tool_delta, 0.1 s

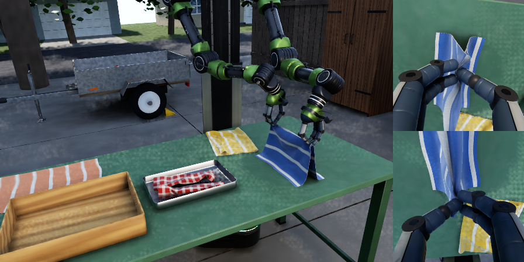R 328 500 1254, -2 100 -1, -92 -2 -38, 0, tips 0 -4 143, 12 7 145, -12 8 145. L 414 501 1039, 3 100 1, -92 3 -39, 0, tips 0 6 142, 12 -9 144, -12 -7 144. Base. Camera 673, -2 39 92, 100 5 0

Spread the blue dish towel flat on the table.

R500500493t500509496i500492497m500492497 L500499493t500493497i500506497m500505497 B500500500
